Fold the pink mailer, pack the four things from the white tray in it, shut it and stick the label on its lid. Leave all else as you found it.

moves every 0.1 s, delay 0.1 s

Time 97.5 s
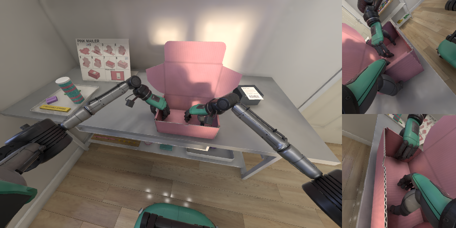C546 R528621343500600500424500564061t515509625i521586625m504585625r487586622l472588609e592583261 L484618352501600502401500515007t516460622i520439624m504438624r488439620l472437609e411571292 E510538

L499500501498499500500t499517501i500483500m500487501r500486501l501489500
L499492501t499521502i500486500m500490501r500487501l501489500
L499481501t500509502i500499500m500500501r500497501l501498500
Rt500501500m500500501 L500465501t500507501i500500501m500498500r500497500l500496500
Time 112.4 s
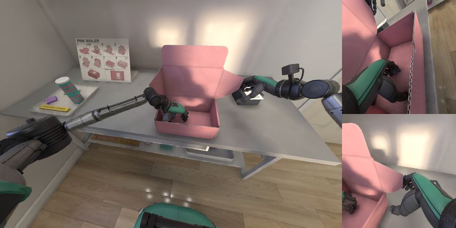C546 R571583352442578524516483597062t515509624i521586626m504586626r487586622l472588609e613576238 L507620344501600501408501461062t515492624i521415625m504414625r487414622l472412610e411568293 E510538

R484507476501504501500e507498476 Lt501500501
R483505477 Lm500500501
R480505480
R477505484500498500500i500496500 Lt502500500i500498500
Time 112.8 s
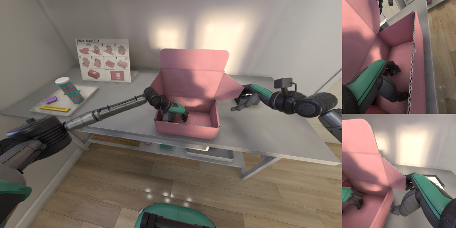C546 R564585343443577528522481596063t515509624i521588625m504586626r487586622l472588609e615576229 L507620344501600500408501461062t514492625i521415625m504415625r487414622l472412610e411568293 E510538

R474503488500496499500i501495500
R472502494499493499500
R471501500499490498500i501494500 Li499498500
R473500505499490498500i501493500
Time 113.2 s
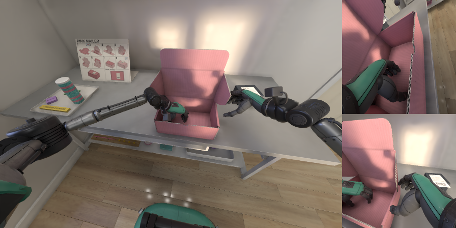C546 R555587338442577526518481597064t515509624i520589625m504586626r487586622l472588609e614578228 L507620344501600501408501461062t514492625i521415625m504415625r487414622l472412610e411568294 E510538

R477499508500491498500 Lm500499501
R482499509500492499500i501498500 Lt503499500
R489499507500495499500i501500500
R494499505500497500500i501502500
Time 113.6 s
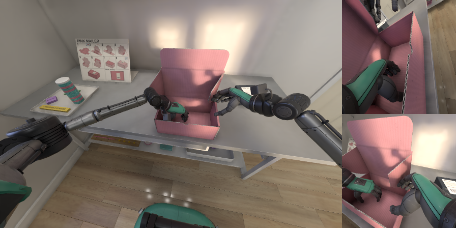C546 R545587340441579518505481598060t515509624i521581625m504586626r487586622l472588609e610580236 L507620344501600501408501461063t514492625i520413625m504415625r487414622l472412610e411568293 E510538

Ri501503500 Li501500500m499498501
Li501501500
Ri501504500 Lm499498500
Li500501500
